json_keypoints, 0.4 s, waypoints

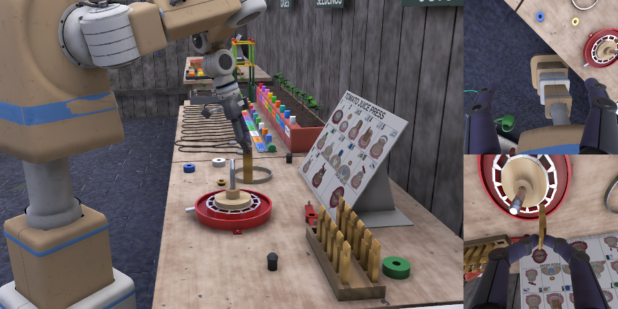R 434 -255 180, 16 -26 -95, 87 50 1, 0, tips 0 -8 145, 0 8 146. L 396 104 422, 0 0 -100, 0 -100 0, 126, tips 0 75 146, 0 -74 147. Base. Camera -452 -960 533, 72 62 -31, 65 -76 -2
{"right": {"points": [414.8, -223.2, 293.9, 425.3, -259.8, 179.7, 442.9, -249.7, 179.9], "thumb": [0.0, -8.4, 145.0], "index": [0.0, 8.4, 145.7]}, "left": {"points": [396.5, 103.8, 541.7, 396.2, 31.1, 421.5, 396.3, 177.2, 421.9], "thumb": [0.0, 74.6, 146.0], "index": [0.0, -74.0, 146.6]}, "base": [0.0, 0.0, 0.000]}

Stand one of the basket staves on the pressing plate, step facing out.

{"right": {"points": [427.7, -190.1, 260.2, 429.6, -227.9, 145.9, 448.9, -222.5, 146.2], "thumb": [0.0, 10.1, 134.5], "index": [0.0, -19.7, 128.9]}, "left": {"points": [396.4, 104.8, 541.5, 396.2, 31.9, 421.4, 396.3, 178.0, 421.6]}}
